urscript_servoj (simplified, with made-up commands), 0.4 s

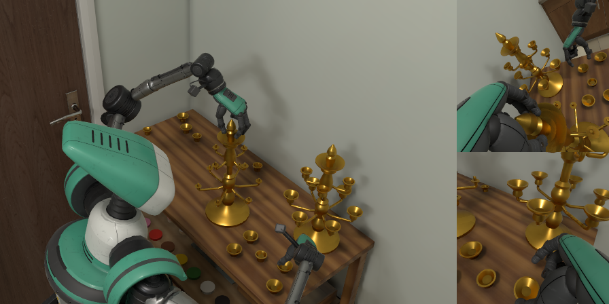R joints 90 64 -75 107 104 -50 17, 534 -121 78, -22 45 -86, 88 48 3, 38, tips 15 11 125, 15 83 125, 6 44 74, -10 40 66, -21 39 60. L joints 133 58 -78 97 113 -87 0, 489 187 334, 0 1 -100, -67 74 1, 28, tips 17 -25 123, 24 -68 125, 6 -68 125, -10 -41 59, -22 -39 53. Torso joints 158. Base. Camera -165 -1066 1336, 36 71 -61, 90 -43 4
right: servoj([1.5667, 1.1103, -1.3081, 1.8669, 1.8078, -0.8669, 0.2980])
right: rq_move(155)
right: set_thumb([0.015, 0.011, 0.125])
right: set_index([0.015, 0.083, 0.125])
right: set_middle([0.006, 0.044, 0.074])
right: set_ring([-0.010, 0.040, 0.066])
right: set_little([-0.021, 0.039, 0.060])
left: servoj([2.3257, 1.0101, -1.3617, 1.6947, 1.9738, -1.5160, 0.0001])
left: rq_move(181)
left: set_thumb([0.017, -0.025, 0.123])
left: set_index([0.024, -0.068, 0.125])
left: set_middle([0.006, -0.068, 0.125])
left: set_ring([-0.010, -0.041, 0.059])
left: set_little([-0.022, -0.039, 0.053])
set_torso([0.158])
set_base([0.000, 0.000, 0.0000])

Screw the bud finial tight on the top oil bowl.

right: servoj([1.5666, 1.1103, -1.3080, 1.8661, 1.8083, -0.8668, 0.2968])
right: rq_move(156)
right: set_ring([-0.010, 0.041, 0.066])
right: set_little([-0.021, 0.038, 0.060])
left: servoj([2.5308, 0.9371, -1.5348, 1.8677, 1.6188, -1.6819, 0.9854])
left: rq_move(194)
left: set_thumb([0.015, -0.028, 0.124])
left: set_index([0.023, -0.064, 0.125])
left: set_middle([0.006, -0.064, 0.125])
left: set_ring([-0.010, -0.040, 0.066])
left: set_little([-0.022, -0.039, 0.060])
